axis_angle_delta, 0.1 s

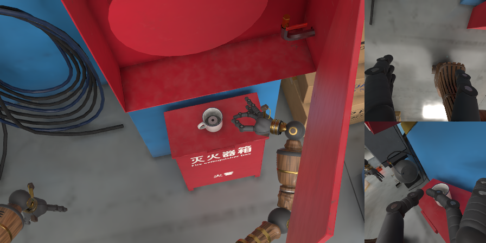R 635 -451 194, 49 85 -20, 77 -52 -36, 4, tips 0 -12 145, 23 102 130, 0 9 147, -23 102 130. L 435 370 137, 0 0 -100, 0 -100 0, 126, tips 0 76 145, 23 -74 147, 0 -74 147, -23 -74 147. Camera -59 -301 1929, 39 3 -92, -18 -98 -11

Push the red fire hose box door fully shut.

right position: -3.0 -3.2 2.6; rotation: 0.90 0.34 0.28 8.9; gripper: 0.5; thumb: 0.0 0.0 0.0; index: 0.0 0.1 -0.1; middle: 0.0 0.2 0.0; ring: 0.0 0.1 -0.1
left position: 0.0 0.0 0.0
